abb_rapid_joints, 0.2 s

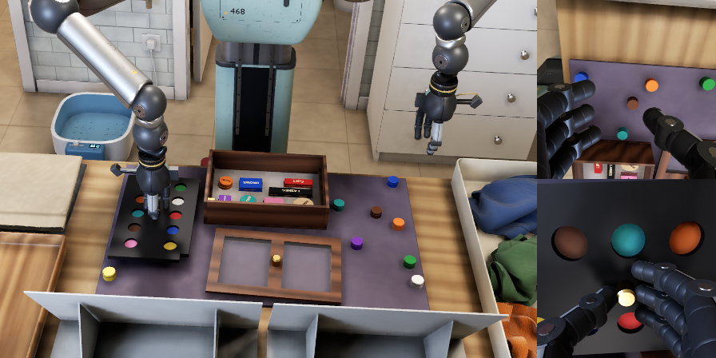R joints 98 40 -122 104 -64 2 -28, 489 -231 68, -4 1 -100, -100 0 4, 13, tips 0 -16 145, 23 14 147, 0 14 147, -23 14 147. L joints 141 72 -138 122 -84 12 -47, 405 405 233, -1 0 -100, 100 -3 -1, 43, tips 0 24 145, 23 -35 147, 0 -36 146, -23 -30 146. Torso joints 768. Base. Camera 1822 -46 1314, -76 4 -65, 1 100 6
T_ROB_R: MoveAbsJ [98.3,40.3,-121.6,104.3,-63.7,2.0,-27.9], vmax, fine, tool0;
T_ROB_R: g_MoveTo 13.1;
T_ROB_R: Set_thumb [0.0,-16.4,145.2];
T_ROB_R: Set_index [23.0,13.6,146.6];
T_ROB_R: Set_middle [0.0,14.4,146.8];
T_ROB_R: Set_ring [-23.0,13.7,146.6];
T_ROB_L: MoveAbsJ [141.3,72.4,-138.2,122.4,-84.4,12.3,-47.4], vmax, fine, tool0;
T_ROB_L: g_MoveTo 42.5;
T_ROB_L: Set_thumb [0.0,24.0,145.0];
T_ROB_L: Set_index [23.0,-35.4,146.8];
T_ROB_L: Set_middle [0.0,-36.2,146.3];
T_ROB_L: Set_ring [-23.0,-30.0,146.3];
Set_torso [767.6];
Set_base [0.0,0.0,0.0];

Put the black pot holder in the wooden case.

T_ROB_R: MoveAbsJ [98.3,40.3,-121.5,104.4,-63.8,2.1,-27.9], vmax, fine, tool0;
T_ROB_R: g_MoveTo 0.4;
T_ROB_R: Set_thumb [0.0,-8.3,142.4];
T_ROB_R: Set_index [23.0,13.7,147.1];
T_ROB_R: Set_middle [0.0,3.3,142.4];
T_ROB_R: Set_ring [-23.0,13.8,147.0];
T_ROB_L: g_MoveTo 42.7;
T_ROB_L: Set_thumb [0.0,23.7,144.7];
T_ROB_L: Set_index [23.0,-35.4,146.9];
T_ROB_L: Set_middle [0.0,-36.1,146.2];
T_ROB_L: Set_ring [-23.0,-30.4,146.1];
Set_base [0.1,-0.1,0.0];
